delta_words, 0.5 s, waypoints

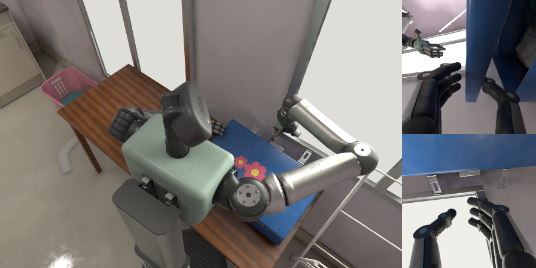R 382 1068 823, 25 88 40, -77 -7 64, 25, tips 0 -34 145, 23 6 145, 0 9 147, -23 4 144. L 112 1271 960, 92 -9 -39, 18 96 21, 30, tips 0 25 145, 23 -23 146, 0 -22 146, -23 -23 146. Base. Camera 1452, 0 80 60, 100 0 0

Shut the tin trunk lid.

R down 47 open 1t500500499i500501500m500500500r500500500 L left 1 up 2 away 1 tipaway 0 close 15t500494499i500500500m500500500r500500500 B500500500
